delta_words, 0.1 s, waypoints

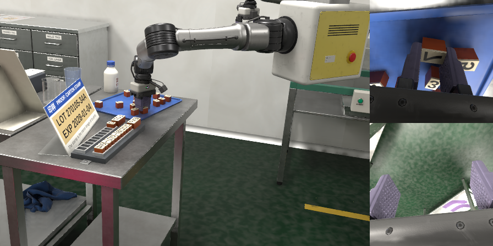R 318 271 2099, 0 100 0, 86 0 51, 94. L -146 540 1637, -1 100 0, -70 0 -72, 26. Base. Camera 572, 2 35 94, 100 -5 0

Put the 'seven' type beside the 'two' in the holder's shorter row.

L up 8 close 4 B500500500
